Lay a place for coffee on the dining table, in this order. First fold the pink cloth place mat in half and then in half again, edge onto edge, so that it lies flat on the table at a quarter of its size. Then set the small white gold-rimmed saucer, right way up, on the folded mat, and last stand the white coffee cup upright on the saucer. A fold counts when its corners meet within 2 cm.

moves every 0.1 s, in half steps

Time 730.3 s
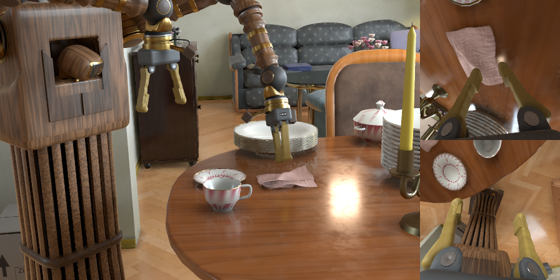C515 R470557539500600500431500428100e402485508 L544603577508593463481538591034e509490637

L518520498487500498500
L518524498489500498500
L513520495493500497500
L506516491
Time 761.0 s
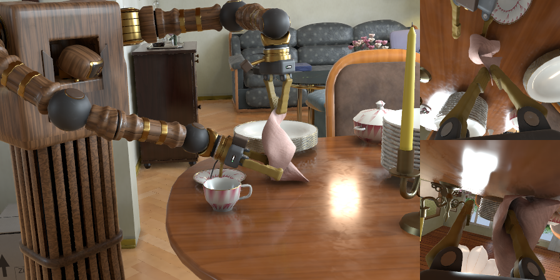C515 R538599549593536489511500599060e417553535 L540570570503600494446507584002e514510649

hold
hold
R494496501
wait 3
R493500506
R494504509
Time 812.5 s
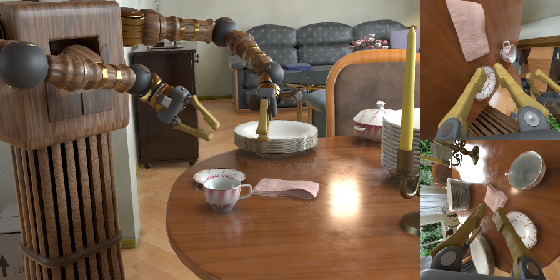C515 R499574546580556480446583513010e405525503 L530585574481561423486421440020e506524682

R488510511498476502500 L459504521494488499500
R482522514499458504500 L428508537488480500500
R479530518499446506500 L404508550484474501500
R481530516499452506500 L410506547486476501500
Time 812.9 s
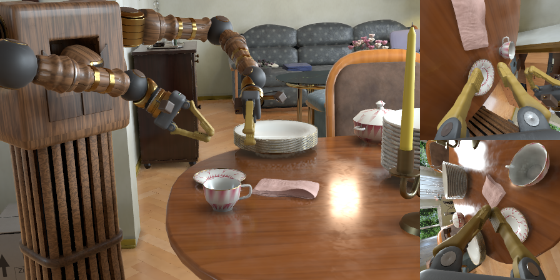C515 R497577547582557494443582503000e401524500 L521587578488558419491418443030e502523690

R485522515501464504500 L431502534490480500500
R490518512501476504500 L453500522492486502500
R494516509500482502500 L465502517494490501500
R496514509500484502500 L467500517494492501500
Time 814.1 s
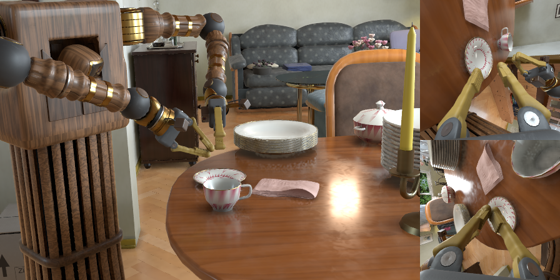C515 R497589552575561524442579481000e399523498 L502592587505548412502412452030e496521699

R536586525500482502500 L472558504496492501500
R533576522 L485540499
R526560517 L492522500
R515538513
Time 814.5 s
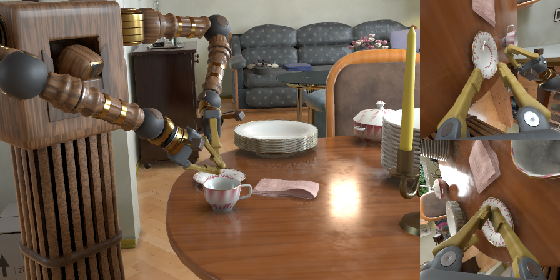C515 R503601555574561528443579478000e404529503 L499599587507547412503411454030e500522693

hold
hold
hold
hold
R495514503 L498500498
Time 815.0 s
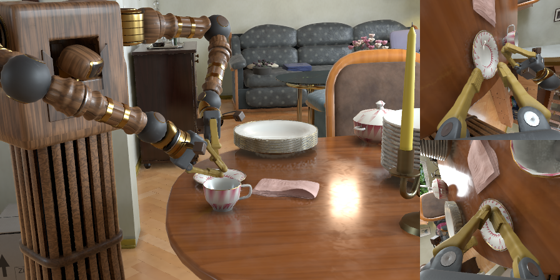C515 R504602555574561528443579478000e405531505 L499599587506547412504412454030e500522693

R495528503 L499502494
R495536503
R495534503
R495532503
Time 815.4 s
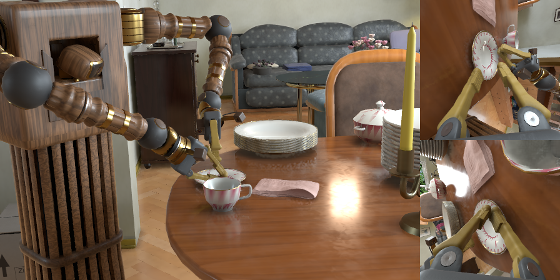C515 R504606555574561528443579478000e405535506 L500599586506547412504412453030e501522692

R495528503 L496500499
R495522503 L498506488
L499514476
L499522465
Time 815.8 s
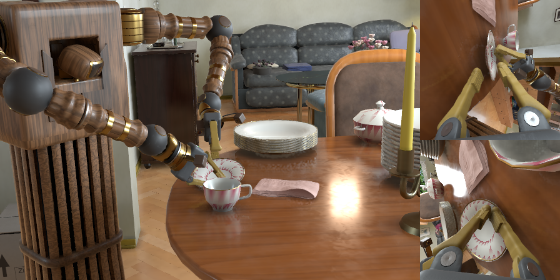C515 R504610555574561528443579478000e405538507 L499600584506547412503412453030e503522689

L500526461
L500526459
L501522463
L499514474
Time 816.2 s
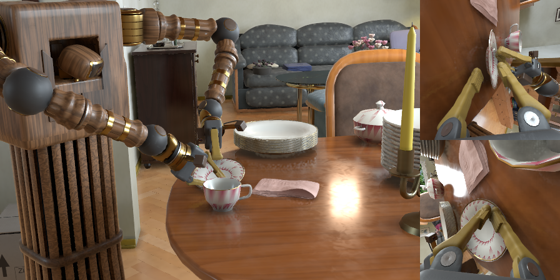C515 R504610555574561528443579478000e405538507 L500605578506547412504412454030e507524680

hold
hold
L498500500
hold
hold
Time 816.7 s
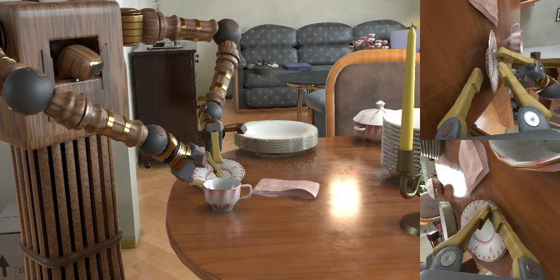C515 R504610555574561528443579478000e405538507 L500606576506547412504412453030e508525677

L498498502500500500470
hold
hold
hold
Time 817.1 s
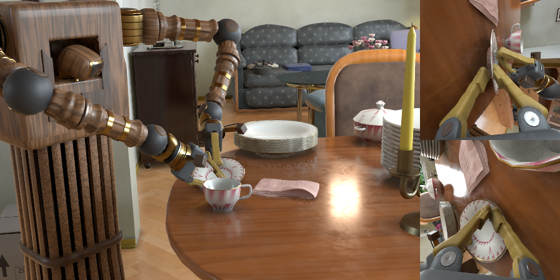C515 R504610555574561528443579478000e405538507 L500606576506547412504412453003e508525677

hold
hold
hold
hold
R495484503
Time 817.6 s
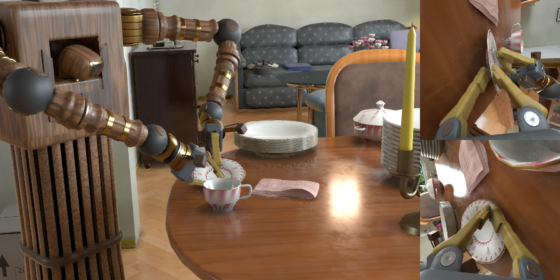C515 R504610555574561528443579478000e405538507 L500606576506547412504412453002e508525677

R490462502
R473434495497500505500
R448414486495500507500 L496494503
R412408471495500513500 L496482503
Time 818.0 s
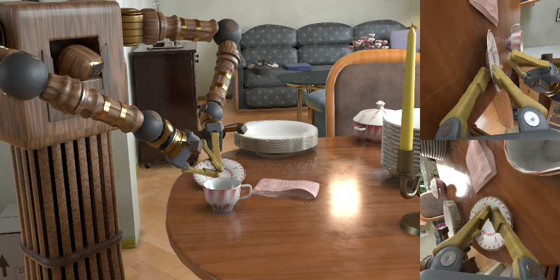C515 R501602554573562528442578477000e404530504 L500606576506547412504412453002e508525677

R382410461494500520500 L496466503
R359414451493500524500e440344455 L498446500
R351416449491500524500e430338465 L502432500500498500500
R346418447491500526500e425334483 L515428493498492498500
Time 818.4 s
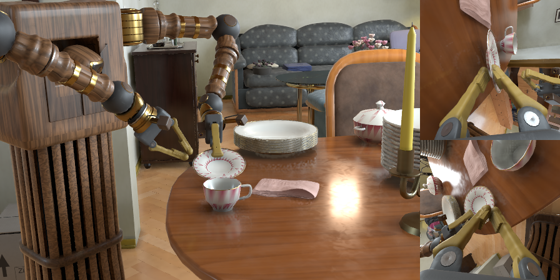C515 R483588547567570525434571475000e394509495 L500599576507547412504412453002e507521680

R345418448491498526500 L530432486498484498500
R343420448491498528500 L556450472495474497500
R343422450491500526500 L576470462495464497500
R350426455491500526500 L595486454493456497500
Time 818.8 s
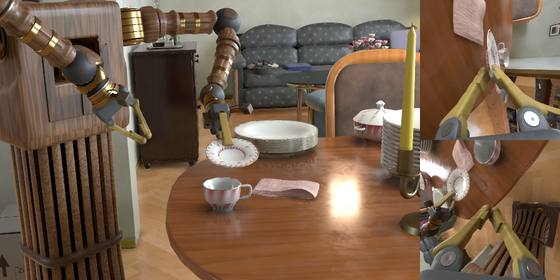C515 R457574537556580521425560470000e379483494 L509591571519545413509411456002e508516679

R365432458493502524500 L602498451493452497500
R391444465494502520500 L606504450491452498500
R421458473 L605508452491452498500
R452474483498502509500 L597512454493454495500
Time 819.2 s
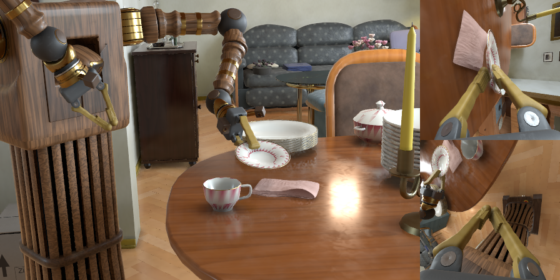C515 R441565532548586519420552469000e369458509 L526592563541541419519409463002e512516666

L584522461493460497500
R485498499 L558536472495470497500
L534550485
L513552495
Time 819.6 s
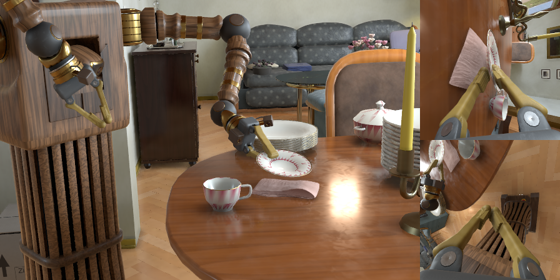C515 R439564531547587518419550469000e369452516 L535598558554539425523408468002e514520655

L502548500
L500540502
L496532503
L496520503
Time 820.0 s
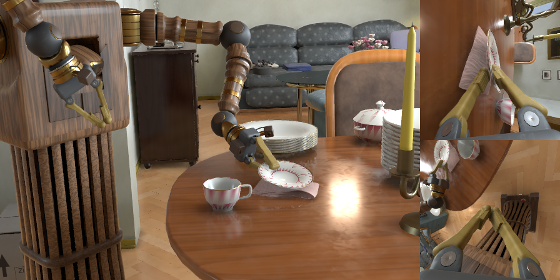C515 R439564531546587518419550469000e369452517 L536604558554539426523408469002e513525651

hold
hold
hold
hold
L498500502500500500512
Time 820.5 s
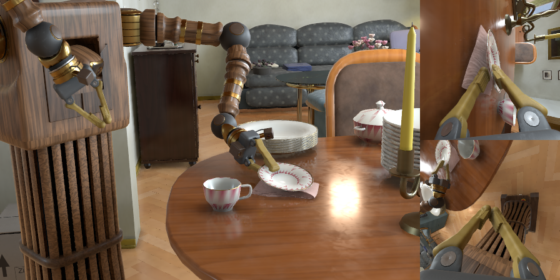C515 R439564531546587518419550469000e369452517 L536605558554539426523408469002e513526651

hold
hold
hold
hold
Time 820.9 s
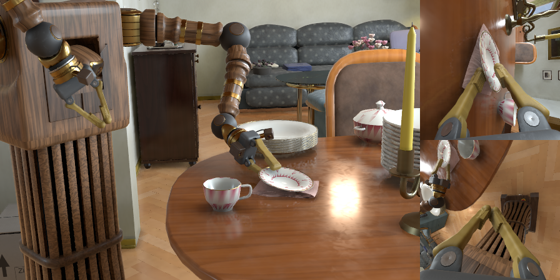C515 R439564531546587518419550469000e369452517 L536605558554539426523408469018e513526651

hold
hold
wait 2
Le501494463
Le501480445
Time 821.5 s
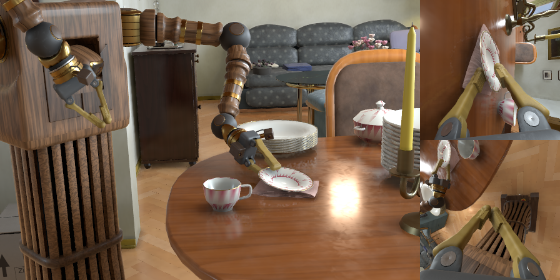C515 R439564531546587518419550469000e369452517 L536605558554539426523408469018e513526650

Re539504512 Le501464422
Le498456409
Le493458405
Re538502517 L498496502e488458400
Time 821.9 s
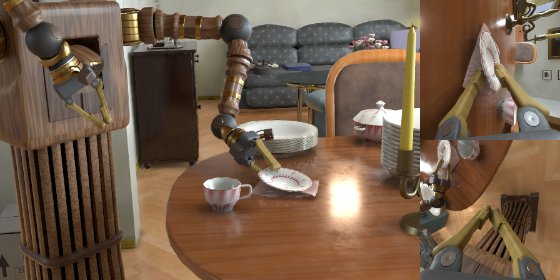C515 R439564530546587518419550469000e369452516 L536605558554539425523408469018e514519640

L497496505500500500540e485464407
R497504505e538504519 L489494517502500500540e486474431
L480492531502498500540
L468490545500498500540
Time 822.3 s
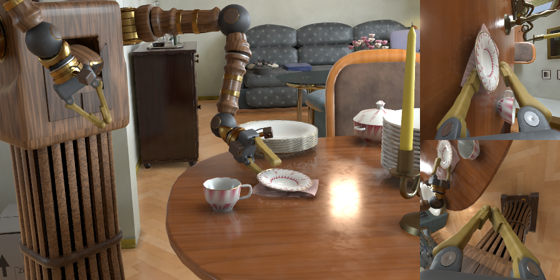C515 R439564530546587518419550469000e369452516 L535604559554538425523408469036e512512631

L460494555502500502540
L461490557505500503540
L464478552509502504527
L465458540513504505500
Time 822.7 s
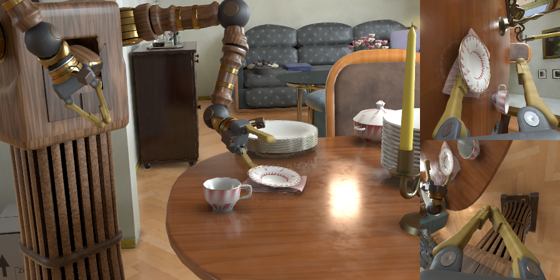C515 R439564531546587518419550469000e370452516 L530597565555537425522407471097e513508636

L467436517519510504500
L463430479529522502500
L456444452544534503500
L452468434552542504500
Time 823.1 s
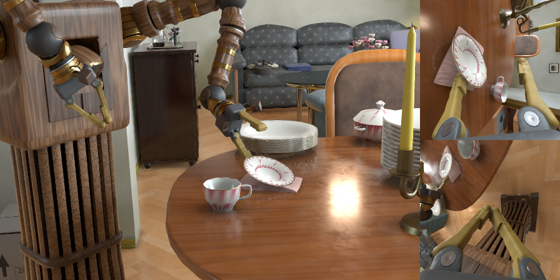C515 R439564531546587518419550469000e370452517 L525589565547548426521412456100e510493636

L453484428558546505500
L452492426558546505500
L450494426558546505500
L450494426558546505500
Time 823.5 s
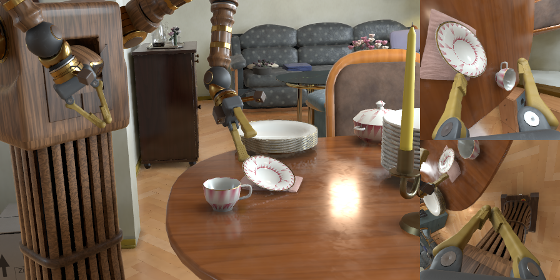C515 R439564531546587518419550469000e370452517 L519588554531568433510428431100e499478621

L450496426560546504500
L450494426560546504500
L450494426560546506500
L451494428558546507500
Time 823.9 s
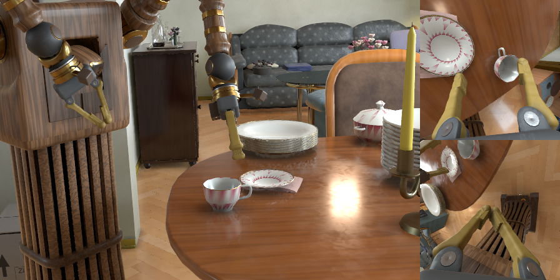C515 R439564531546587518419550469000e370452517 L511587541513589455489457411100e486473606

L451494430558546507500
L452494432558546505500
L452494436556544505500e478606411
L456492446548536505500e484610424
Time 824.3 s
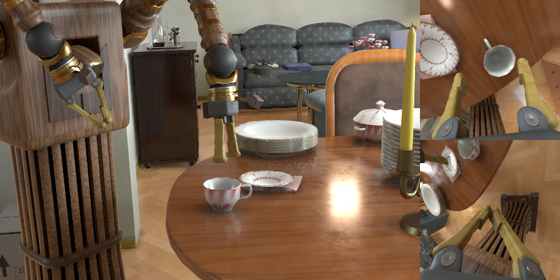C515 R439564531546587518419550469000e369452517 L505587529503599483467485407100e479479593

L468492462537528503500
L480494480523518502500
hold
L492498502504504501500
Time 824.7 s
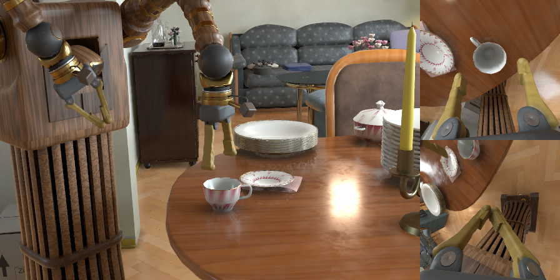C515 R439564531546587518419550469000e369452517 L501586524500600499456499410100e477487587

hold
hold
hold
L495512503
L495528503
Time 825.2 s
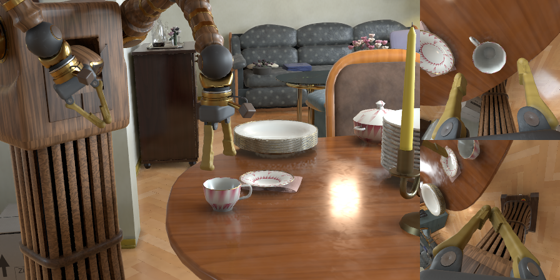C515 R439564531546587518419550469000e370452517 L501586524500600500456500410100e477488586

L495544503
L495552503
L495548503
L495544505
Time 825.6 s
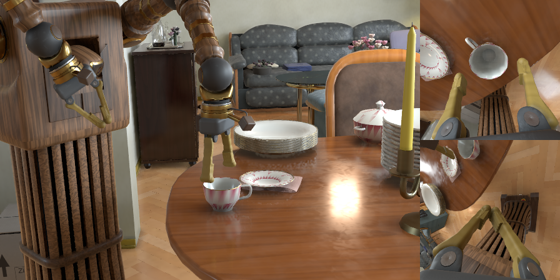C515 R439564531546587518419550469000e370452517 L501593524499600500456500410100e477493584

L497538505
L497534505
L496532503
L495528503
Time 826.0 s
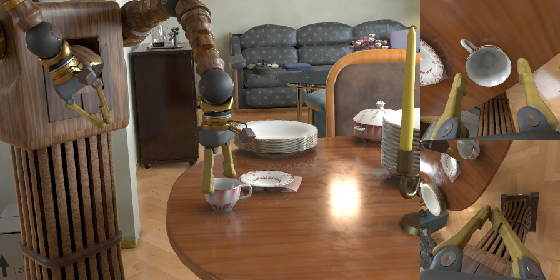C515 R439564531546587518419550469000e370452517 L501600524500600500456500410100e477497583

L495520505
hold
L497502505
hold
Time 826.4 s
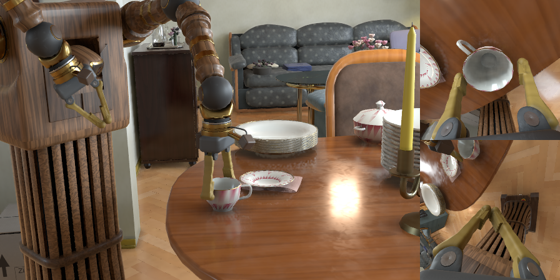C515 R439564531546587518419550469000e370452517 L500603524500600500456500410100e477499583

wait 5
L498496502
hold
hold
L497498505
hold
hold
L495498505500500500460
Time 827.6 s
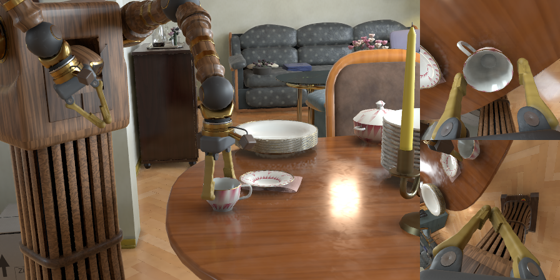C515 R439564531546587518419550469000e370452517 L501602524500600500456500410100e478499583

L495498505500500500460
L495496505500500500460
L497496505500500498460
L497496505500500498490
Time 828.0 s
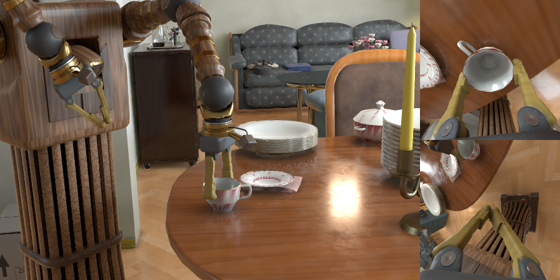C515 R439564531546587518419550469000e370452517 L501602524500600500456500410081e478499583

L497496505500500498490
L496496503500500500490
hold
hold
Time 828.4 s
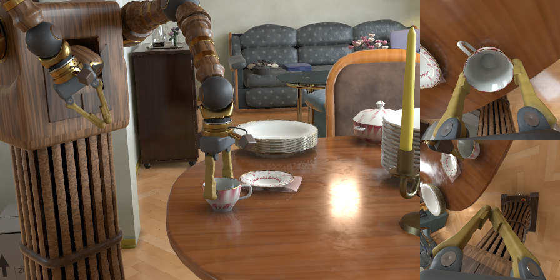C515 R439564531546587518419550469000e370452517 L501602524500600500456500410081e477499583

hold
L495498505
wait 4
L497478505
L497460507
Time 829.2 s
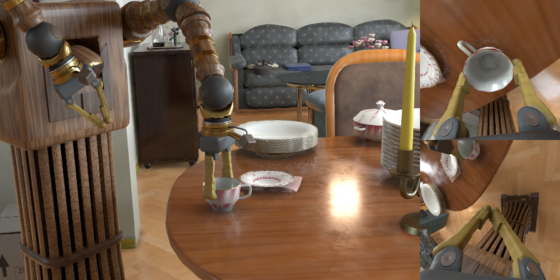C515 R439564531546587518419550469000e370452517 L501602524500600500456500410081e477499583

L502436510
L508424519
L526426538
L542438557
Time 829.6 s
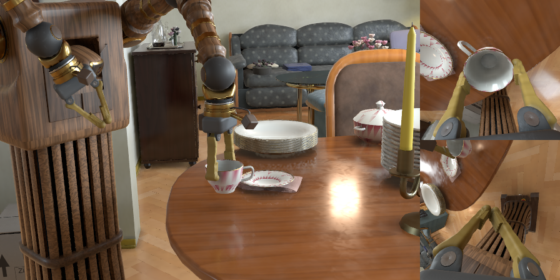C515 R439564531546587518419550469000e370452517 L503591526500600500456500410081e478491586

L561462579
L574480593
L580494602e566512554
L582500604e566520556
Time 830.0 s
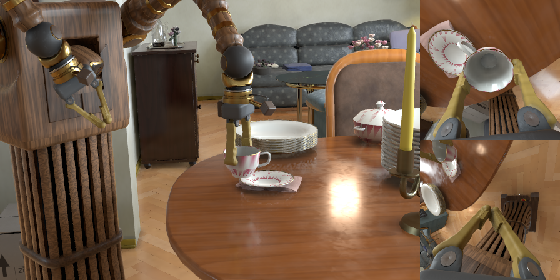C515 R439564531546587518419550469000e369452517 L514588540499600500456500410081e484484594

L582502604e564524556
L580506600e559532549
L567516586e551540539
L548528568
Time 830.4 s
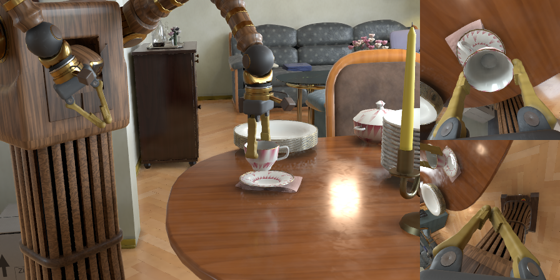C515 R439564531546587518419550469000e369452516 L527590554499600500456499410081e493483605

L529540543
L513546522
L502542510
L497536505
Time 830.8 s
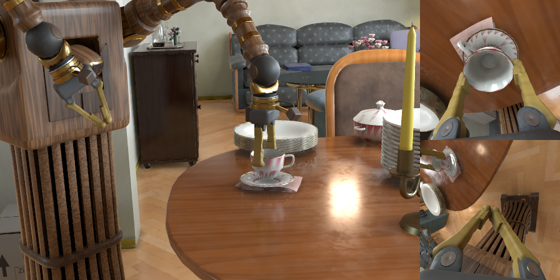C515 R439564531546587518419550469000e369452516 L530596558499600500456500410081e496487606

L496528503
L496524503
L496514503
hold
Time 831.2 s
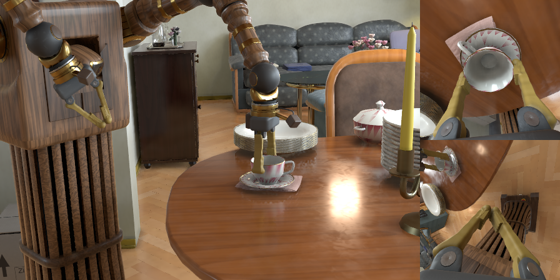C515 R439564531546587518419550469000e369452516 L530600558500600500456500410081e497490605

hold
hold
R515510505503498495500
R534518507508494488500
R567530511514490479500
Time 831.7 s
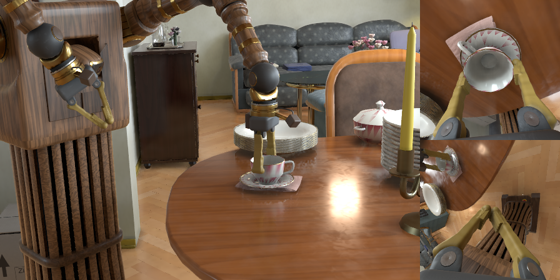C515 R440564531547586519420551469000e370455513 L530600558500600500456500410081e497490605

R596540509518486470500 L496502503
R618548509521484463500
R632552508524482458500
R638552507526482456500
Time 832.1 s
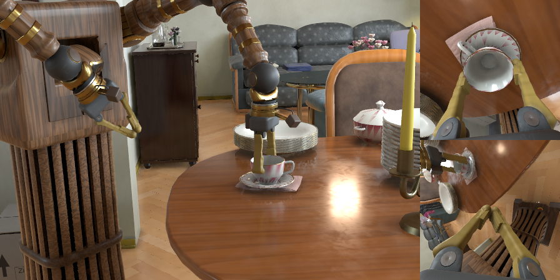C515 R458571532559574533433567468000e373477495 L530600558500600500456500410081e497490605

R640552506527482454500e590658470
R640552506527482454500e601646496
R640552506527480454500e614644520
R640550508525480454500e622646540
